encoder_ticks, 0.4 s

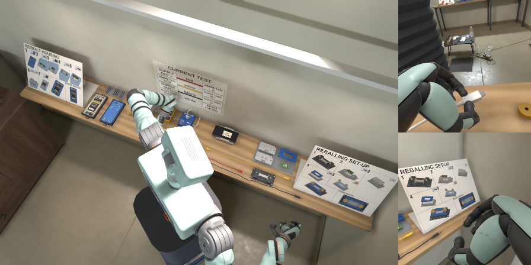R joints -27 58 9 137 50 -51 94, 346 -327 264, 39 57 -72, 85 -52 5, 10, tips 15 23 90, 15 56 92, 5 37 62. L joints 9 76 -57 77 -115 108 30, 97 530 55, -49 32 -81, 53 85 1, 3, tips 15 -28 90, 15 -49 92, 6 -38 54. Torso joints 443. Base. Camera -143 -327 1592, 27 39 -88, 84 -54 1
1743,2704,2150,3606,2615,1472,3112,10,15,23,90,15,56,92,5,37,62,2155,2908,1402,2920,738,3272,2384,3,15,-28,90,15,-49,92,6,-38,54,443,0,0,2048

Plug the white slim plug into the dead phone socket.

1743,2704,2150,3606,2615,1472,3113,11,15,22,91,15,56,92,5,37,62,2093,2922,1482,2891,867,3261,2464,1,16,-33,89,15,-45,89,6,-38,53,443,0,0,2048
